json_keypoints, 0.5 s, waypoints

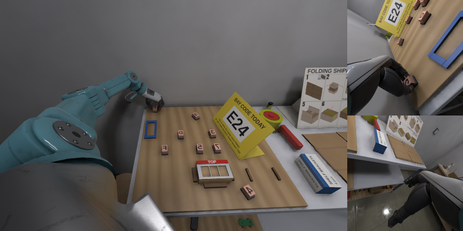R 487 -316 83, 0 0 -100, 100 0 0, 96, tips 15 -12 123, 21 106 124, 4 106 125. L 464 637 39, 17 20 -96, -76 65 0, 21, tips 15 -27 125, 21 -62 126, 4 -63 126. Base. Head 49 41. Camera 109 64 553, 49 58 -65, 76 -65 0
{"right": {"points": [487.5, -315.9, 203.1, 429.5, -315.9, 83.1, 545.5, -315.9, 83.1], "thumb": [15.0, -12.0, 123.1], "index": [21.2, 105.6, 124.3], "middle": [4.0, 106.3, 125.3]}, "left": {"points": [443.5, 613.1, 154.9, 448.5, 650.4, 39.1, 479.7, 623.8, 39.2], "thumb": [14.9, -26.8, 124.9], "index": [21.1, -62.4, 125.9], "middle": [4.2, -63.2, 125.8]}, "base": [0.0, 0.0, 0.000], "head": [0.863, 0.710]}

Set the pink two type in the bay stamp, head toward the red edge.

{"right": {"points": [487.5, -315.7, 203.1, 429.5, -315.7, 83.1, 545.5, -315.7, 83.1]}, "left": {"points": [441.2, 607.2, 169.6, 454.1, 638.2, 53.8, 471.5, 621.7, 53.8], "thumb": [18.1, -52.9, 116.4], "index": [20.0, -46.1, 119.5], "middle": [4.3, -57.1, 122.8]}, "head": [0.862, 0.710]}
